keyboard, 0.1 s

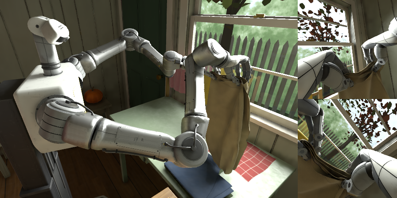R 378 287 701, 49 87 2, 75 -44 49, 1, tips 16 32 134, 24 48 134, 6 50 135, -11 52 131. L 312 299 797, 64 62 -46, -76 61 -23, 1, tips 16 -38 135, 26 -54 136, 7 -55 137, -11 -51 132. Base. Camera 1598, -1 46 89, 100 2 0

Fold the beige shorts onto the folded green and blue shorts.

R> a2 f4 s2 j1 x1 L> a2 f4 s1 x1
